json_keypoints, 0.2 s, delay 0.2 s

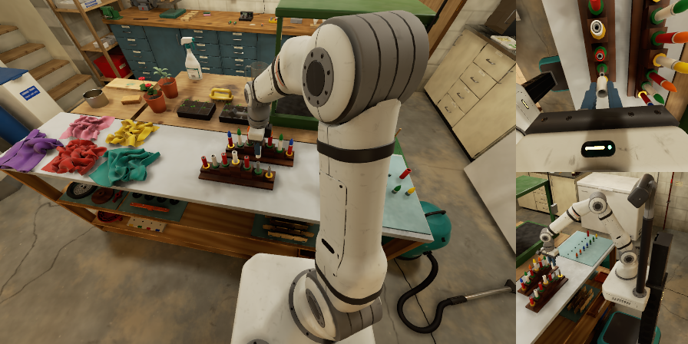R 509 217 193, 0 0 -100, 100 -7 0, 19. Base. Camera -2 158 707, 62 7 -78, 11 -99 0
{"arm": {"points": [509.0, 216.3, 313.2, 489.7, 218.1, 193.2, 528.5, 215.3, 193.3]}, "base": [0.0, 0.0, 0.000]}

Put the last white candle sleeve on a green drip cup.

{"arm": {"points": [510.0, 216.2, 273.6, 500.1, 217.4, 153.6, 520.1, 216.0, 153.6]}, "base": [0.1, 0.0, 0.000]}
